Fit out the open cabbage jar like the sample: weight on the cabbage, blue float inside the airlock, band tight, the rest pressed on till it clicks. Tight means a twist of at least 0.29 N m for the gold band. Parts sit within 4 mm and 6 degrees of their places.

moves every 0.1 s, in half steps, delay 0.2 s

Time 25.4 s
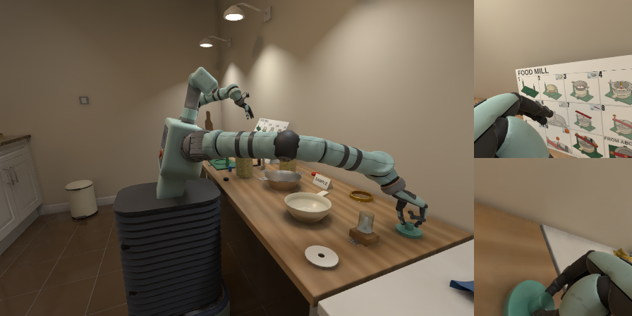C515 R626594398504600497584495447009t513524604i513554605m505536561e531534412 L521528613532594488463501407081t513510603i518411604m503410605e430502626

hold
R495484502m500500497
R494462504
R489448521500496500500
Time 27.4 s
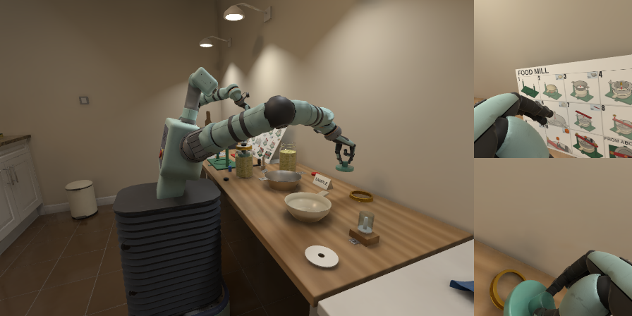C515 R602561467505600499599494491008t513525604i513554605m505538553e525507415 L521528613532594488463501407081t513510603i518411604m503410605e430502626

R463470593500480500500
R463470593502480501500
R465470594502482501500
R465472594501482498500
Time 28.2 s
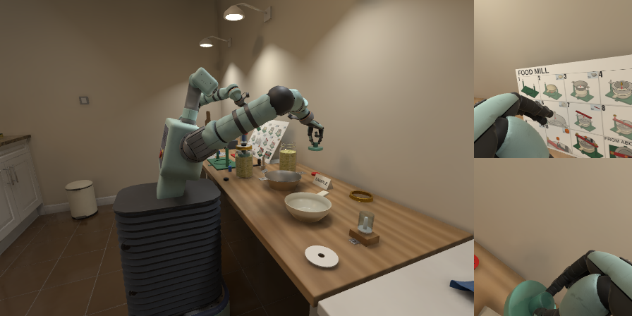C515 R587549509505600501598495520008t513525604i513554605m505538553e530500438 L521528613532594488463501407081t513510603i518411604m503410605e430502626

R465480594501482498500
R463482595503482499500
R463482595502480501500
R465484594500480500500
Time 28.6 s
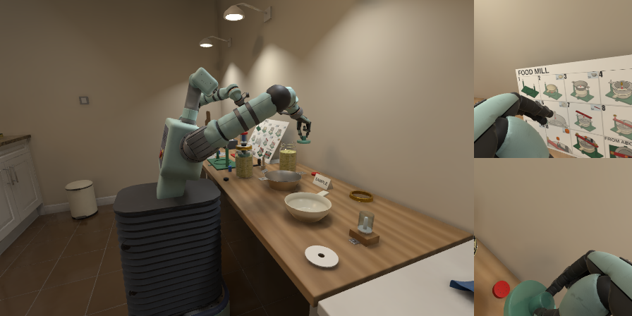C515 R580545531505600501594495533008t513525604i513554605m505538553e530499453 L521528613532594488463501407081t513510603i518411604m503410605e430502626

R467486590501480498500
R472494573503484499500
R481508546503490499500
R489510521
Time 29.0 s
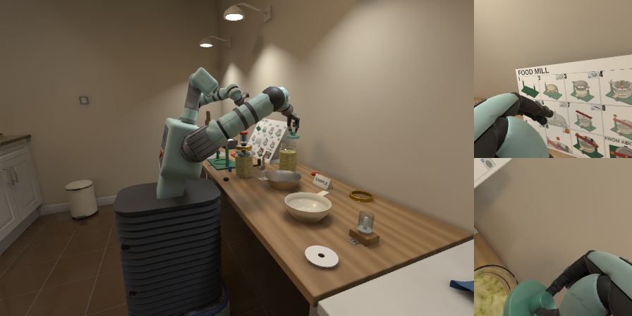C515 R572543552505600502588495547008t513525604i513554605m505538553e528501469 L521528614532594488463500407081t513510603i518411604m503410605e430502626

R496502505
R497498497
hold
hold
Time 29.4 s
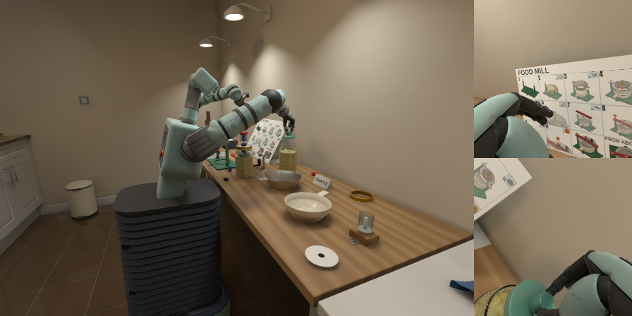C515 R571545557505600503587495550008t513525604i513554605m505538553e528502471 L521528613532594488463500407081t513510603i518411604m503410605e430502626

hold
hold
R500496494
R499496491
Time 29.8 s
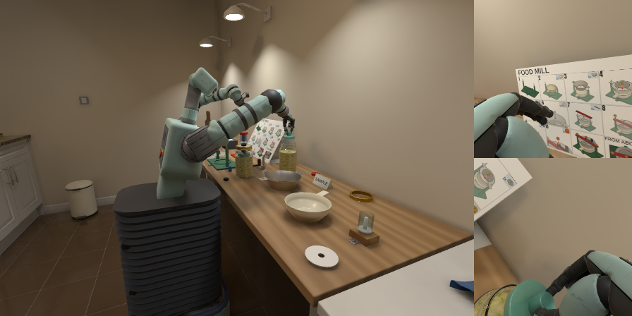C515 R570545557505600503587495550008t513525604i513554605m505538553e528502471 L521528614532594487463500407081t513510603i518411604m503410605e430502626

hold
hold
hold
R497512503
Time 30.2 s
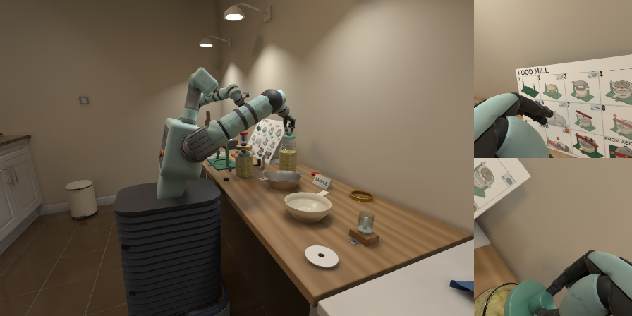C515 R571545556505600503587495550008t513525604i513554605m505538553e528502470 L521528613532594487463500407081t513510603i518411604m503410605e430502626

R495530507503498499500
R494536504
R496532500
R499530497
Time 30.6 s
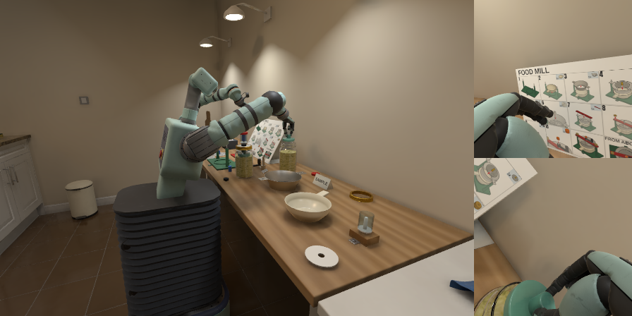C515 R570551558505600504586494550008t513525604i513554605m505538553e530504471 L521528614532594487463500407081t513510603i518411604m503410605e430502626

R499530497
R497530497
R497532497
R497530497
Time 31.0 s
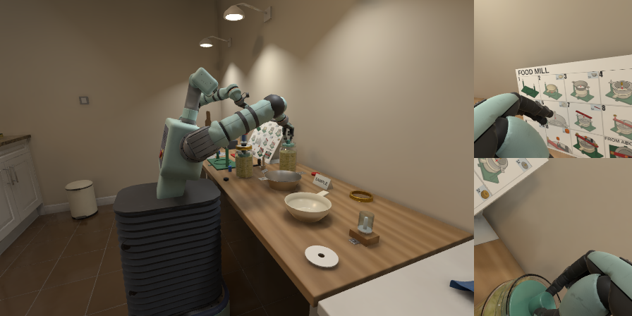C515 R570558558505600504586494550008t513525604i513554605m505538553e531507471 L521528613532594487463500407081t513510603i518411604m503410605e430502626

R499524497t499507498i501492498
R499512497t500502499i501497499
Rt500499500i500501500
R497496497i500502500
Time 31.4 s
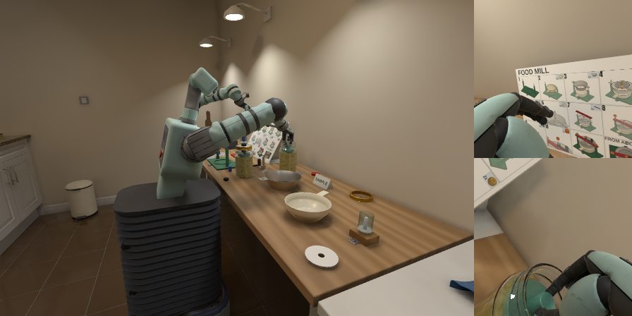C515 R570564558505600504586494550009t512524604i513554605m505538553e532510471 L521528614532594487463500407081t513510603i518411604m503410605e430502626

Rt501498500i500502500
Rt500498500i500502500
hold
Rt500498500m500500501
hold
Rt500498500
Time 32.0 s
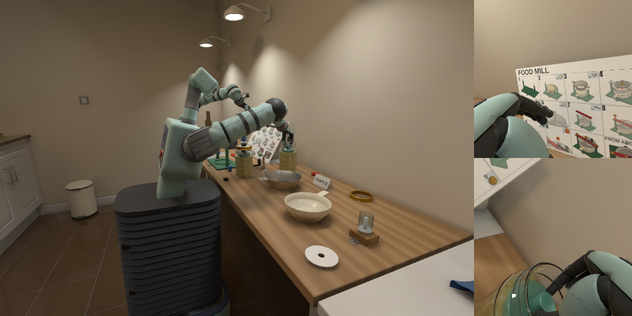C515 R570564558505600504586494550013t513522604i513558605m505538553e532510471 L521528614532594487463500407081t513510603i518411604m503410605e430502626

hold
Rt500497500
Ri500499500
Ri500499500
Rt500496501
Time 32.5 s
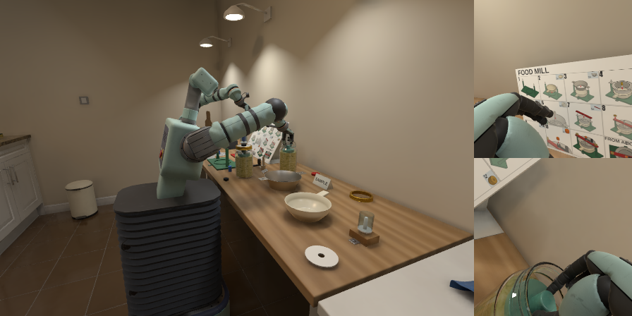C515 R570564558505600504586494550013t513522604i513558605m505538554e532510471 L521528614532594487463500407081t513510603i518411604m503410605e430502626

hold
hold
hold
R497472497
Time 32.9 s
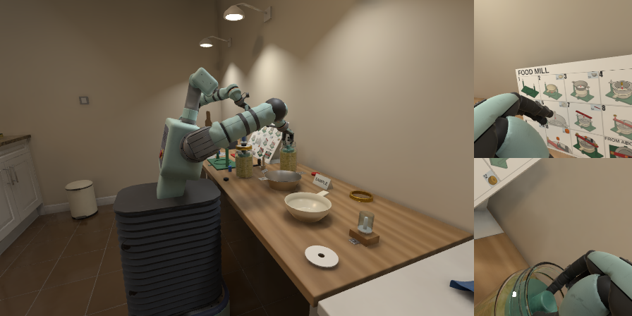C515 R570564558505600504586494550014t513521604i513558605m505538554e532510471 L521528614532594487463500407081t513510603i518411604m503410605e430502626

R496450494500502500500t500497500
R496446483502508501500
R499454467504514500500t500497500i500502500m500500501
R502470444508522501500t500499500m500499504
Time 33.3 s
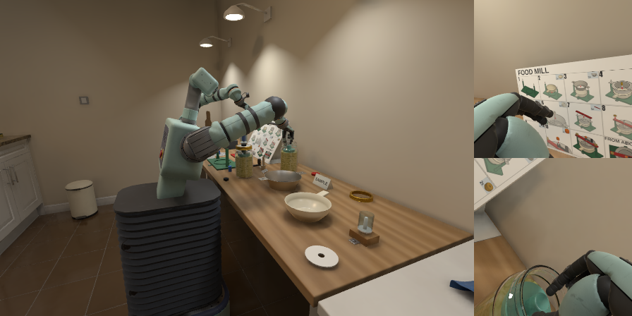C515 R570558557505600504587494549016t513519605i513557605m505538554e531506470 L521528614532594487463500407081t513510603i518411604m503410605e430502626

R502484427512530503500i500503500m500500505
R503492421512532503500m500500505
R501492420512534503500t500498500i500503500m500500505
R500492422512534503500m500499503
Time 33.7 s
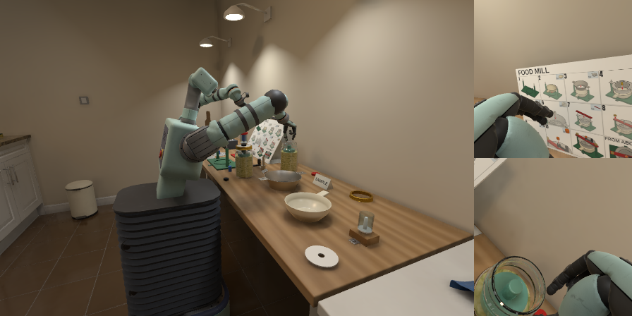C515 R570553545505599510594492532018t512518605i513560605m505537558e531501457 L521528613532594487463500407081t513510603i518411604m503410605e430502626

R500492422512534503500t500498500i500503500m500500502
R499494419511534505500t500498500m500500501
R499496419511534505500t500498500i500502500
R498498421512534503500
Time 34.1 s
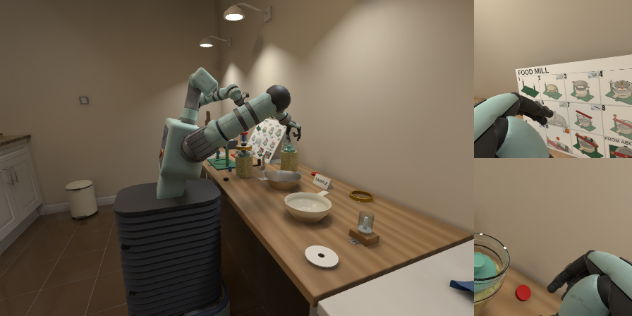C515 R571552528507598518599492506021t512516605i513563605m505537562e530499444 L521528613532594487463500407081t513510603i518411604m503410605e430502626

R496498420510536502500t500498500i500501500
R496500420508536501500
R494502422506536500500
R494504422503536499500
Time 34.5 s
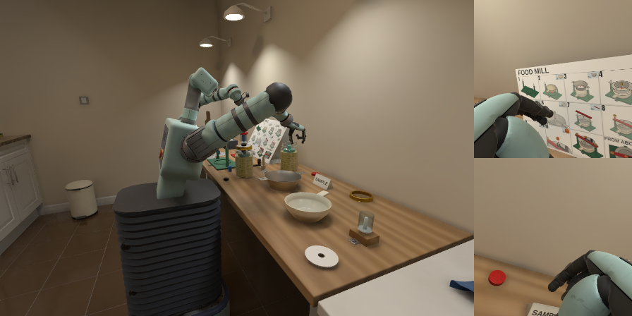C515 R571551511511596525598494479024t512514605i513564605m505537562e527498431 L521528613532594487463500407081t513510603i518411604m503410605e430502626

R494506422502536501500
R492508421502536501500
R490508420503536499500
R490510420503538499500
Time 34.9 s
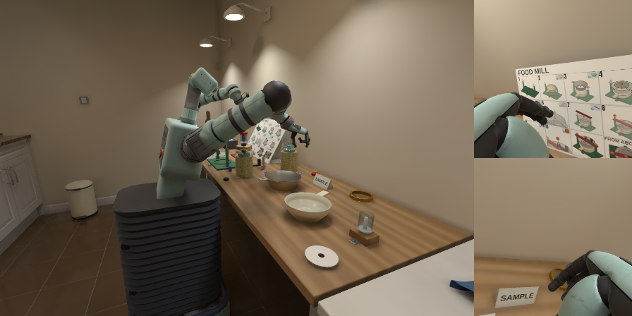C515 R570553494518595525589495454024t512514605i513564605m505537562e523498422 L521528613532594487463500407081t513510603i518411604m503410605e430502626

R489512422503538499500
R489512422501536498500
R489512422501536498500
R487514423502538501500
